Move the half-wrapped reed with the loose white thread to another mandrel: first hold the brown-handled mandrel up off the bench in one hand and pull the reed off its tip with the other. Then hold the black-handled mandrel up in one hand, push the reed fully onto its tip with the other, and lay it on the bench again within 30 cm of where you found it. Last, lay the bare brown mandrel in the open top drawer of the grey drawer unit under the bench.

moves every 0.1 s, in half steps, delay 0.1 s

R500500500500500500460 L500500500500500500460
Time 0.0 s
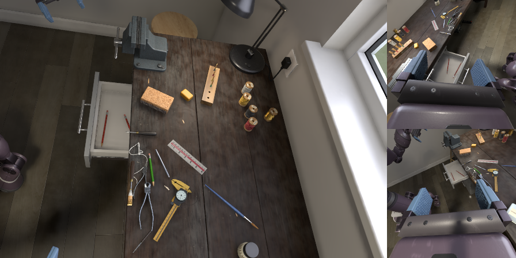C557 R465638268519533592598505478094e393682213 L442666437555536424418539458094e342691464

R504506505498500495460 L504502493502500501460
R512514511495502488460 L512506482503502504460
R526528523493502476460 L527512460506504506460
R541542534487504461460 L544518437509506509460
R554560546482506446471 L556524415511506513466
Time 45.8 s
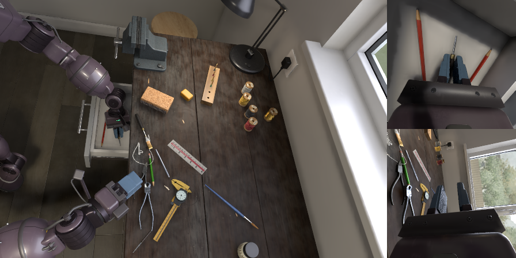C557 R510684317569500573500400500026e398707258 L488787402513591460405500469012e413699442

hold
L500504500
L500500500500500500517
hold
hold
hold
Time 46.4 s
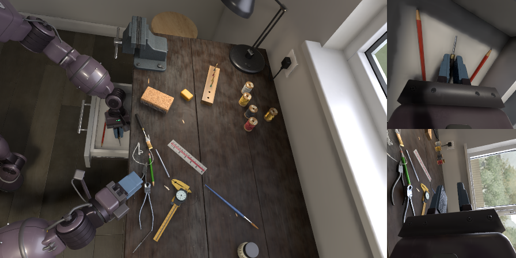C557 R510684317569500573500400500026e398707258 L488787402513591460405500469028e413699442

hold
hold
L500498500
L500492500501500498500
L499484502501500494500
L497474501504500489500
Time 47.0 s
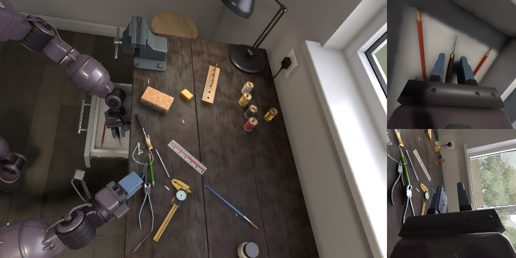C557 R510684317569500573500400500026e398707258 L489785402514591460405502469029e412698444

L496462500505500487500
L494450499506500485500
L487444499503500486500e476472548
L479438497502500488500
L474432497502500492500
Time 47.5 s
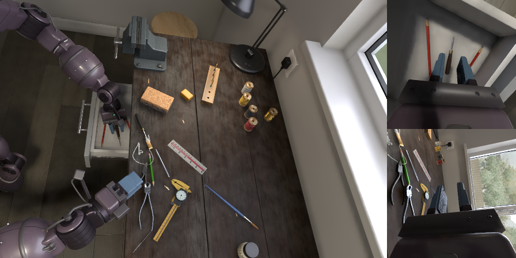C557 R510684317569500573499400500026e398706258 L485771401526590464406515469029e406693455

L474418497503500495500
L479402497
L485384498
L489376499e501436548
L496374500e508432543
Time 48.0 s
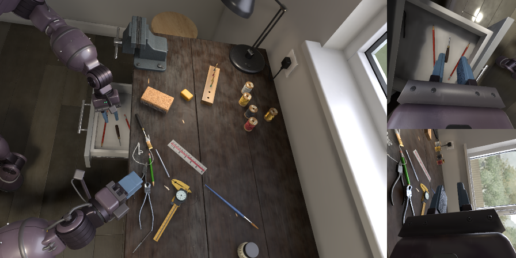C557 R510684317569500573500400500026e398706258 L481744401528589465406517469029e402681467

L500382500e509436537
L500408500e509450525
L501438498
L500470500
hold
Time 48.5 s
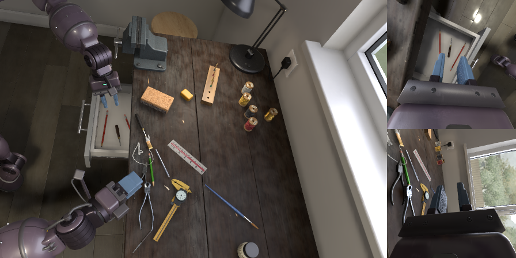C557 R510684317569500573500400500026e398706258 L481726401528590465406517469029e404670473

hold
hold
hold
hold
hold
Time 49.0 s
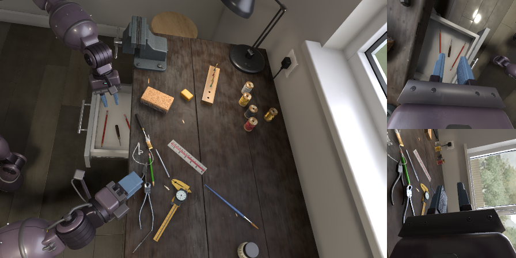C557 R510684317569500573500400500026e398706258 L481726401528589465406517469029e404670473

hold
hold
hold
hold
hold
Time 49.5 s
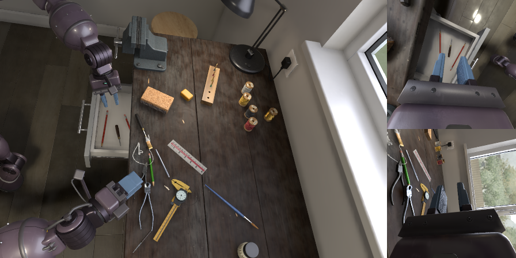C557 R510684317569500573500400500026e398706258 L481726401528589465406517469029e404670473

done
